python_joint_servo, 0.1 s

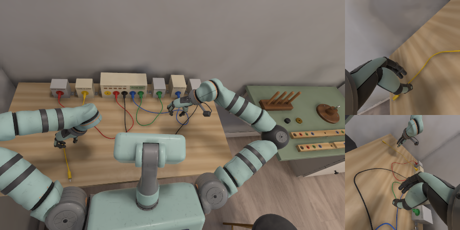R joints 146 91 -99 115 -64 71 133, 487 -163 962, 0 0 -100, 24 97 0, 26, tips 13 20 104, 18 59 105, 4 59 105. L joints 156 80 -118 133 -120 138 -59, 416 279 882, 0 0 -100, 23 -97 0, 26, tips 13 -20 105, 18 -58 105, 3 -59 105. Torso joints 67. Base. Camera 34 60 1653, 53 -24 -81, -15 -97 19
right.servo_j([2.550, 1.580, -1.733, 2.012, -1.125, 1.238, 2.319])
right.gripper.move(0.026)
right.move_thumb(0.013, 0.020, 0.104)
right.move_index(0.018, 0.059, 0.105)
right.move_middle(0.004, 0.059, 0.105)
left.servo_j([2.718, 1.391, -2.061, 2.314, -2.088, 2.400, -1.025])
left.gripper.move(0.026)
left.move_thumb(0.013, -0.020, 0.105)
left.move_index(0.018, -0.058, 0.105)
left.move_middle(0.003, -0.059, 0.105)
torso.move(0.067)
base.move(0.000, 0.000, 0.000)

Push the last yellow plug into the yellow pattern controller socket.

right.servo_j([2.553, 1.583, -1.731, 2.017, -1.126, 1.238, 2.322])
right.gripper.move(0.027)
right.move_thumb(0.013, 0.019, 0.104)
left.servo_j([2.721, 1.393, -2.060, 2.318, -2.087, 2.403, -1.023])
left.move_thumb(0.014, -0.020, 0.105)
left.move_middle(0.004, -0.059, 0.105)
base.move(-0.003, 0.000, 0.000)
